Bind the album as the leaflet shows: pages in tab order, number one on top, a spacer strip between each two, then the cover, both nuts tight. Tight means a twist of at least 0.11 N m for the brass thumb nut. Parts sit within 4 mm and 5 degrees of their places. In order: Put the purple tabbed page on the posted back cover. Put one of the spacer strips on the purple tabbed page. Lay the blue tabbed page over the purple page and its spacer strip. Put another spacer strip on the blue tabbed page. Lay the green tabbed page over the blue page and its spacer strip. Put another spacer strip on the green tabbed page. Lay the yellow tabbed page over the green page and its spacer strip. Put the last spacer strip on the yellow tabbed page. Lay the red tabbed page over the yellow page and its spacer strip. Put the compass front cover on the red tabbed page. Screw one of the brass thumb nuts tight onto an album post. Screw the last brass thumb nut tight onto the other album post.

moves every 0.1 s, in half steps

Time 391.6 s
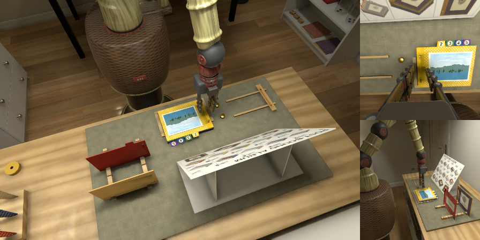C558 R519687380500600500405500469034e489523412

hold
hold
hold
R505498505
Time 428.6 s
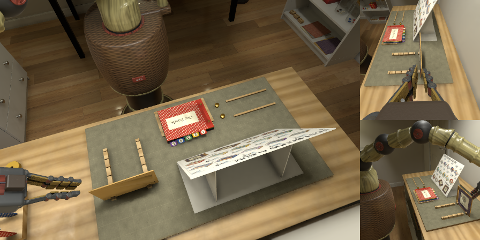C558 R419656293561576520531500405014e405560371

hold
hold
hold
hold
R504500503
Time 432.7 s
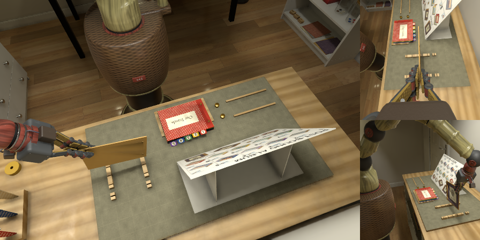C558 R425651322544588518530504405002e415528392

R479464614494498525500
R483466611494498525500
R491470604493498527500
R507476588490498533500
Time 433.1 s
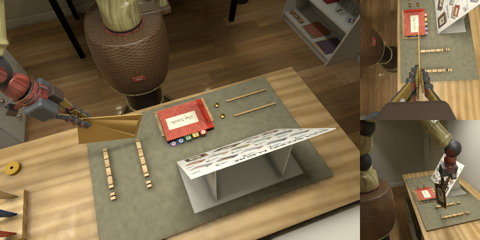C558 R422645343528595512530503405002e421511412

R526482575490498537500
R539488567487498538500
R544490564487498538500
R544490564488498536500
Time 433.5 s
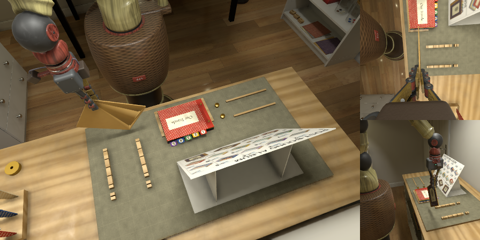C558 R428643357502600503530503405002e432502430

R544490562488498536500
R545492558488500536500
R544498550488500536500
R545506536490500537500
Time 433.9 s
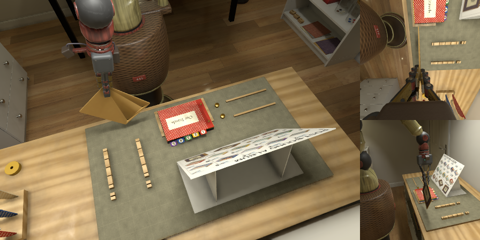C558 R436642369476597494531501405002e440499443

R542516525490500537500
R544520517487500538500
R542518517485500538500
R542516517485498538500
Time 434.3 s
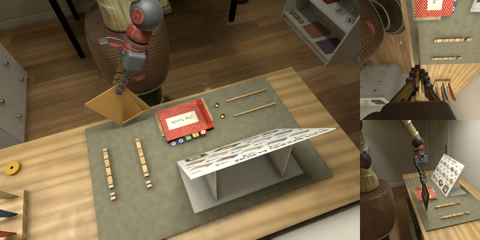C558 R445646372450585485531501405002e451503438

R541518519486500536500
R540522517488500535500
R534526516488500533500
R523534510492500523500
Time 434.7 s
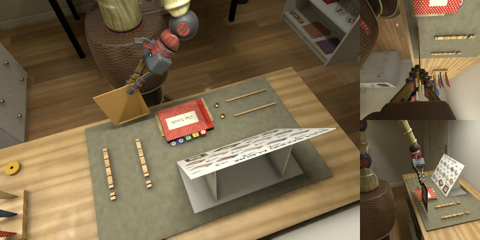C558 R454650375431569478531500405002e468512431

R511540508496500512500
R501538504499500504500
R497530504
R498518502
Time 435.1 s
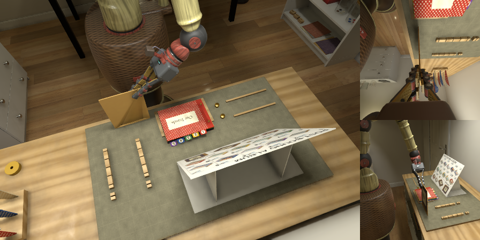C558 R455658376427564476531501405002e476519425

R498508502498500498510
R498502502498500498508
R498500502500500498500
hold
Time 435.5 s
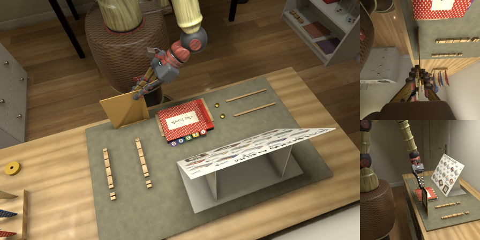C558 R456659376427563476531500405005e477520425

hold
hold
hold
R496498501501500496500
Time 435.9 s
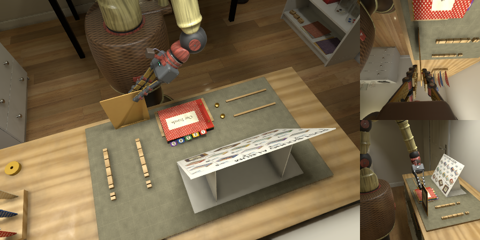C558 R456659376427564476531500405014e476520425

R496498501501500492500
R490496498505500481500
R486496498509500471500
R483494495512500464500
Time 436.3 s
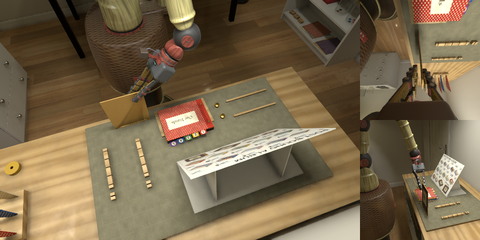C558 R454659376435573478531500405014e470516427

R485494495513500462500
R487494496513500460500
R486496498513500462500
R485496495513500462500
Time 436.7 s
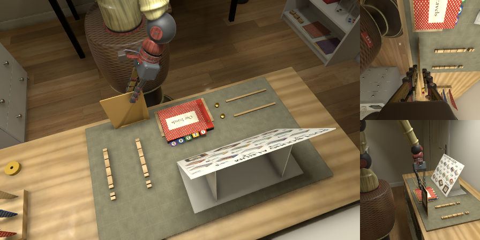C558 R452659375457589486531500405014e456508431

R483496495511500461500
R483494495511500461500
R483494495513500462500
R483494495513500462500
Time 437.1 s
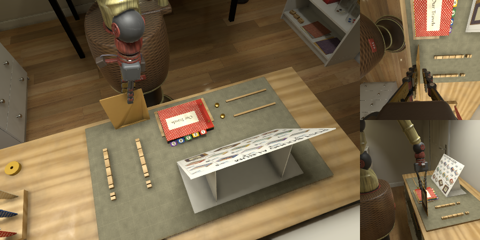C558 R449659374482598494531500405014e446503432

R481496495513500462500
R480496497513498462500
R482496499513498462500
R484494497511500461500
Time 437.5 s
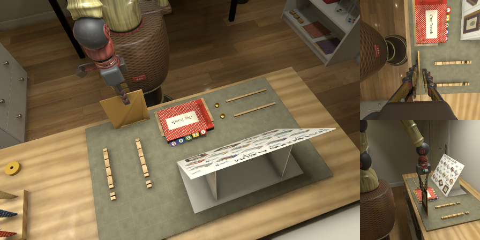C558 R446659373509600503531500405014e437503429

R486494498513500462500
R486496498512500464500
R488496498510498465500
R490496500506500475500
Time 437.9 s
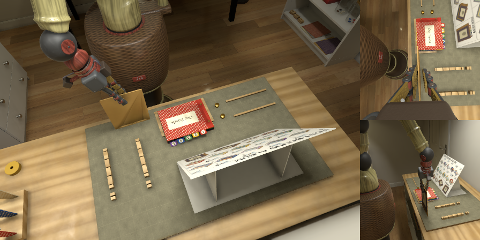C558 R443658372534593511531500405014e428507422

R494496499504500487500
R500496502503500494500
hold
hold
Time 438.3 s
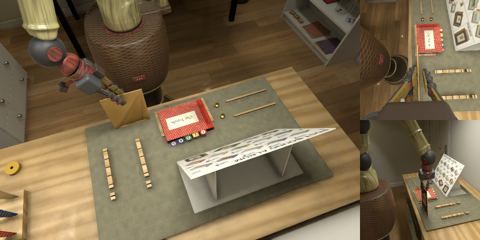C558 R443658371540591513531500405014e425508419

R501498504498500500486
hold
hold
hold
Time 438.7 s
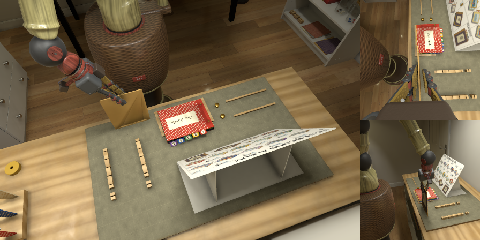C558 R443658372540591513531499405014e425508420

hold
hold
hold
hold
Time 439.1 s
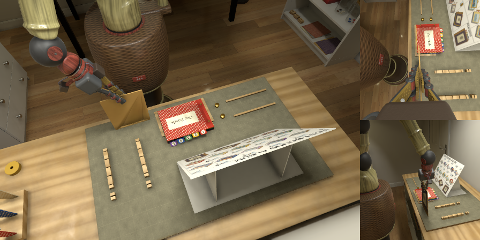C558 R443658372540591513531499405002e425508420

hold
hold
hold
hold
R500490502
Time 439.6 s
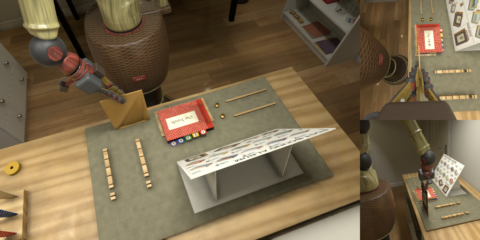C558 R443658372540591513531499405002e425508420

R500484502502500500500
R504472501504506501500
R510464500506514501500
R517466497510524500500
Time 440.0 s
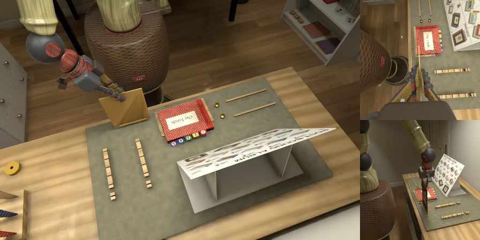C558 R443653371540591513527502404002e426506423

R521476497514532500500
R523484494514536498500
R524484492514538498500
R523484494514538498500
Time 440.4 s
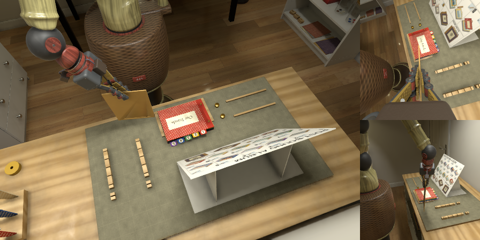C558 R448650370543589512504511401002e427505424

R523484496516538499500
R523484496516538499500
R523486496516536499500
R523492496517536497500
